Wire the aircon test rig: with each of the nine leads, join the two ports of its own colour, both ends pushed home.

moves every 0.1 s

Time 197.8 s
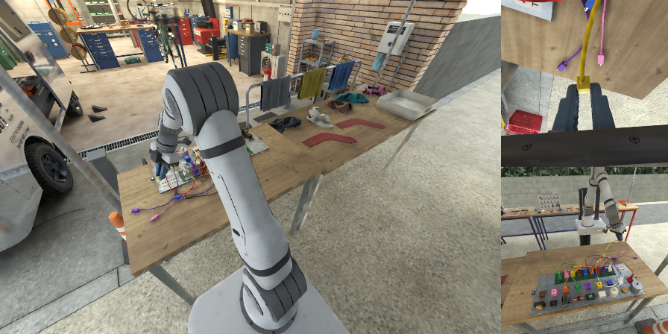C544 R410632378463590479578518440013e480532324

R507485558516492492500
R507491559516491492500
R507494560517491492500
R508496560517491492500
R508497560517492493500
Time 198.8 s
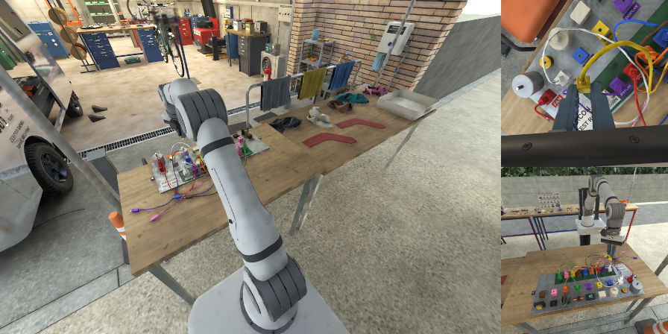C544 R418626439490596526596516478013e473550345

R508512557517491492500
R508524551517491492500
R508538537516491492500
R507547522516491493500
R506550508515492493500
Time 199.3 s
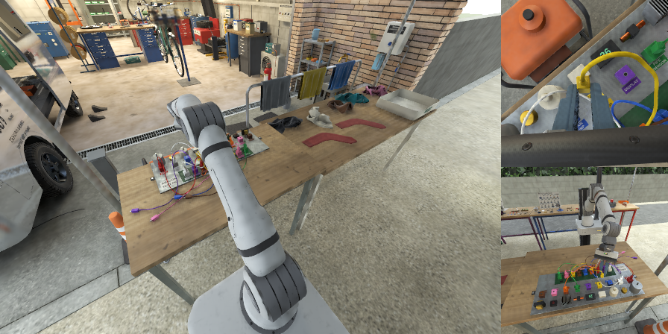C544 R423642459497586551600506496013e470561353

R504546499513492494500
R502540495510494496500
R502533495507496497500
R502525496
R502519497501499499500
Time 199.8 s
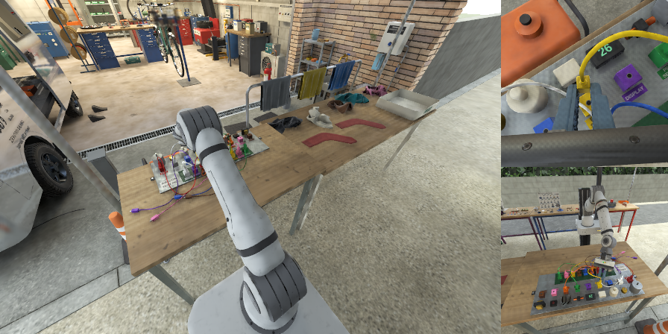C544 R424659458498578562600500503013e467564353

R502510498
hold
hold
hold
R501503494
R501506490
